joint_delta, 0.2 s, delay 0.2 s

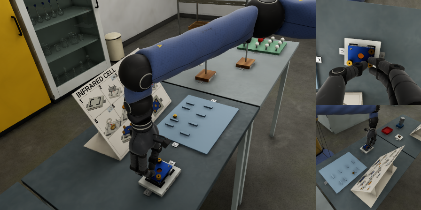R joints 96 -12 -100 55 -84 11 70, 843 282 54, 1 0 -100, 6 100 0, 0, tips 0 -13 176, 15 8 177, -15 12 179. Torso joints 622. Camera 491 718 684, 46 -69 -57, -86 -49 -10

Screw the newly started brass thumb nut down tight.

R497503506506499495939500t500502499i500499499m500495498 T501
